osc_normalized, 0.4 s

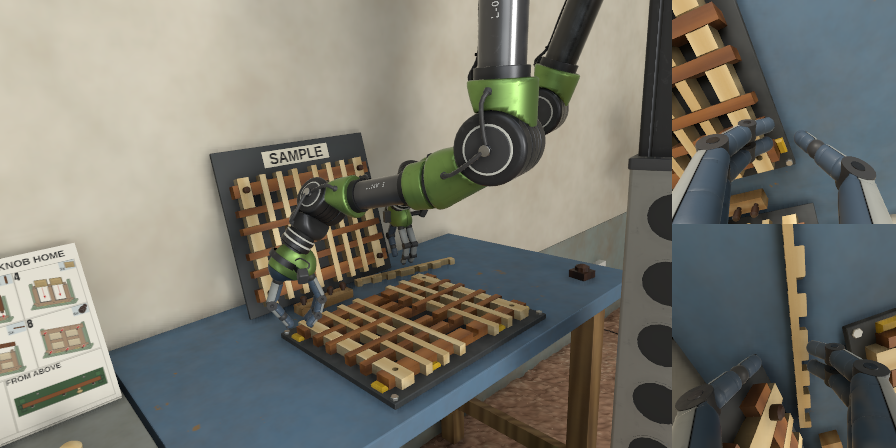R 565 -160 51, 0 0 -100, -92 38 0, 49, tips 0 -34 145, 12 33 147, -12 33 147. L 439 322 83, 0 -1 -100, 51 86 -1, 21, tips 0 20 145, 12 -19 147, -12 -19 146. Base. Camera -251 863 494, 70 -67 -25, -70 -70 -8

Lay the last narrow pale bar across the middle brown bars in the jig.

[-0.003, 0.001, 0.001, 0.004, 0.007, 0.005, 0.21, 0.000, 0.000, 0.000, 0.000, 0.000, 0.000, 0.000, 0.000, 0.000, 0.000, 0.000, 0.000, 0.000, 0.000, 0.000, 0.66, 0.000, 0.000, 0.000, 0.000, 0.000, 0.000, 0.000, 0.000, 0.000, 0.000, 0.000, 0.000]
